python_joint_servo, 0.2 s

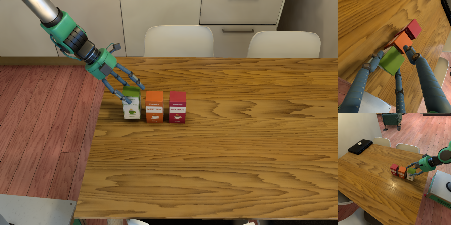R joints -49 1 62 91 81 -26 47, 562 417 891, 62 5 -78, 78 7 63, 71. Torso joints 152. Camera 775 -425 1640, -6 70 -71, 100 9 1
arm.servo_j([-0.858, 0.014, 1.083, 1.597, 1.416, -0.458, 0.815])
arm.gripper.move(0.071)
torso.move(0.152)

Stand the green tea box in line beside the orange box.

arm.servo_j([-0.858, 0.018, 1.107, 1.580, 1.395, -0.460, 0.839])
arm.gripper.move(0.069)
